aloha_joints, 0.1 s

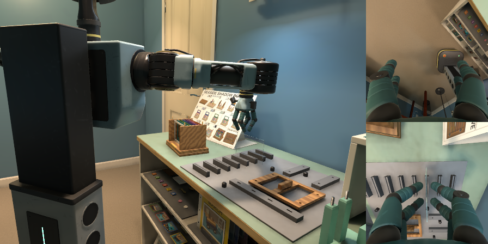R joints 83 70 -83 87 88 -89 55, 492 -422 963, 0 1 -100, 78 -62 0, 14, tips 19 -15 131, 19 15 131, -19 15 131, -19 -14 131. L joints -2 103 21 106 109 -104 111, 385 421 1133, 0 0 -100, 0 -100 0, 112, tips 19 66 131, 19 -66 131, -19 -66 131, -19 66 131. Torso joints 712. Base. Camera -537 -507 1203, 92 33 -21, 34 -94 2
[-0.039, 1.804, 0.369, 1.846, 1.895, -1.812, 1.934, 1.00, 0.019, 0.066, 0.131, 0.019, -0.066, 0.131, -0.019, -0.066, 0.131, -0.019, 0.066, 0.131, 1.440, 1.218, -1.451, 1.513, 1.531, -1.562, 0.965, 0.12, 0.019, -0.015, 0.131, 0.019, 0.015, 0.131, -0.019, 0.015, 0.131, -0.019, -0.014, 0.131, 0.712, 0.000, 0.000, 0.000]

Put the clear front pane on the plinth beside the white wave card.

[-0.039, 1.805, 0.369, 1.847, 1.895, -1.812, 1.934, 1.00, 0.019, 0.066, 0.131, 0.019, -0.066, 0.131, -0.019, -0.066, 0.131, -0.019, 0.066, 0.131, 1.438, 1.223, -1.451, 1.509, 1.527, -1.561, 0.957, 0.13, 0.019, -0.015, 0.131, 0.019, 0.016, 0.131, -0.019, 0.015, 0.131, -0.019, -0.015, 0.131, 0.712, 0.000, 0.000, 0.000]
